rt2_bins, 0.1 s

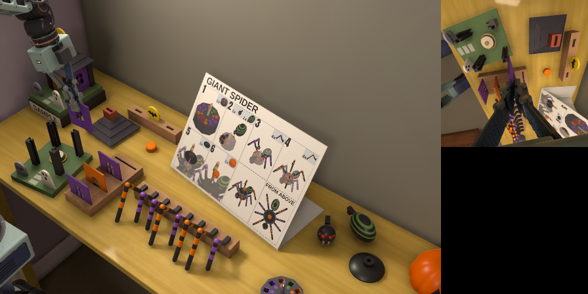R 458 86 208, 1 -29 -96, 100 2 1, 3. Base. Camera -306 -869 1131, 61 40 -68, 55 -84 0

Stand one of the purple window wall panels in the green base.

0 124 142 128 128 128 132 255 128 128 128
